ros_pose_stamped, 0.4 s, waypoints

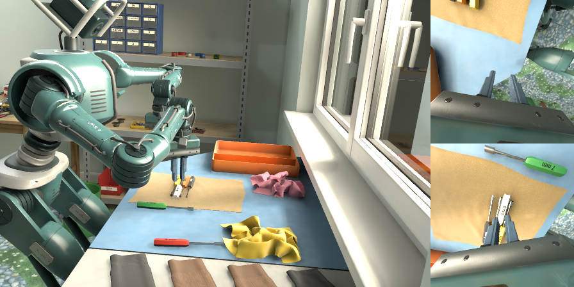R 370 -64 796, 0 5 -100, -89 -46 -3, 14. L 273 168 808, 1 0 -100, -100 0 -1, 31. Base. Camera 541 -1229 1242, -6 96 -28, 100 7 6
right_pose: {position: {x: 0.3700, y: -0.0636, z: 0.7959}, orientation: {x: -0.855, y: 0.519, z: 0.011, w: 0.023}}
right_gripper: {position: 0.0135}
left_pose: {position: {x: 0.2727, y: 0.1683, z: 0.8082}, orientation: {x: -0.707, y: 0.707, z: -0.004, w: 0.004}}
left_gripper: {position: 0.0305}
base: {forward: 0.0000, left: 0.0000, turn_left: 0.000}

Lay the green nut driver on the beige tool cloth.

right_pose: {position: {x: 0.3716, y: -0.1115, z: 0.7936}, orientation: {x: -0.953, y: 0.302, z: -0.001, w: 0.012}}
right_gripper: {position: 0.0165}
base: {forward: -0.0002, left: 0.0001, turn_left: 0.000}
